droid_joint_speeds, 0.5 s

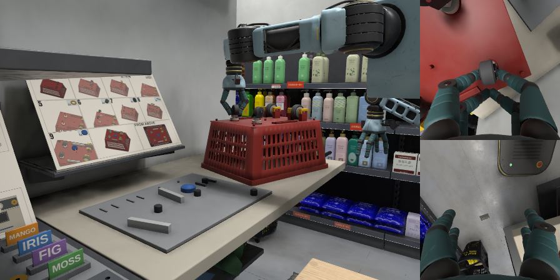R joints -12 15 7 126 18 -115 -87, 334 -301 46, 0 0 -100, 0 100 0, 112, tips 19 -66 131, 19 66 131, -19 66 131, -19 -66 131. L joints 86 31 -81 67 -96 94 98, 586 202 215, 0 0 -100, 45 89 0, 19, tips 19 17 131, 19 -19 131, -19 -5 127, -19 5 127. Torso joints 742. Base. Camera -363 887 303, 84 -51 -17, -52 -85 0

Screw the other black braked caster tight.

[0.00, 0.00, 0.00, 0.00, 0.00, 0.00, 0.00, 0.00, 0.000, 0.000, 0.000, 0.000, 0.000, 0.000, 0.000, 0.000, 0.000, 0.000, 0.000, 0.000, 0.00, 0.09, -0.02, 0.22, 0.03, -0.01, -1.80, 0.96, 0.000, 0.000, 0.000, 0.000, 0.000, 0.000, 0.000, -0.003, 0.006, 0.000, 0.003, 0.006, 0.000, 0.000, 0.000, 0.000]
